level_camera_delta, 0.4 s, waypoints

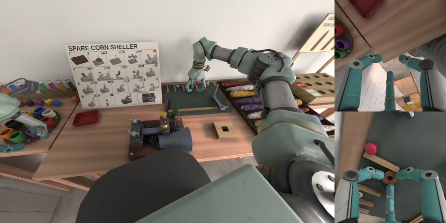R 162 423 574, 0 100 0, 7 0 -100, 29, tips 0 -23 132, 19 11 132, -19 11 132. L -386 282 163, -1 100 1, 99 1 11, 45, tips 0 30 146, 27 -15 147, -26 -16 146. Base. Head -22 47. Camera 430, 0 73 68, 100 0 0

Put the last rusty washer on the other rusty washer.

R483464470500500500485t500503499i495497498m504497498 L500500500500500500501t500500500i500500500m500500500 B500500500
